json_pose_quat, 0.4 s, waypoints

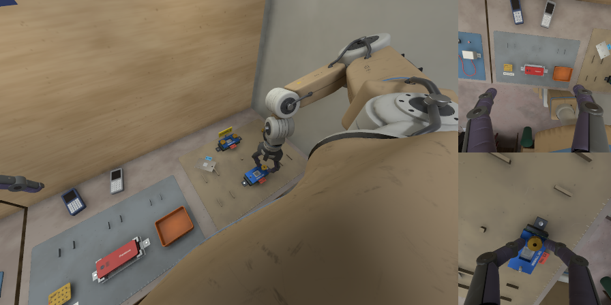R 212 -375 47, 0 0 -100, -97 -25 0, 31, tips 0 -24 146, 0 23 147. L 358 198 373, 0 0 -100, 0 -100 0, 126, tips 0 75 146, 0 -74 147. Base. Head -42 54. Camera 71 -50 606, 43 -39 -82, -67 -75 0
{"right": {"position": [0.212, -0.375, 0.047], "rotation": [0.001, 0.790, -0.613, -0.001], "gripper": 0.031, "thumb": [0.000, -0.024, 0.146], "index": [0.000, 0.023, 0.147]}, "left": {"position": [0.358, 0.198, 0.373], "rotation": [0.000, -1.000, 0.000, 0.001], "gripper": 0.126, "thumb": [0.000, 0.075, 0.146], "index": [0.000, -0.074, 0.147]}, "base": [0.000, 0.000, 0.000], "head": [-0.730, 0.951]}

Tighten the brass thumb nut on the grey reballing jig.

{"right": {"position": [0.213, -0.375, 0.047], "rotation": [0.001, 0.985, -0.173, -0.001], "gripper": 0.030, "thumb": [0.000, -0.023, 0.146]}, "head": [-0.728, 0.950]}
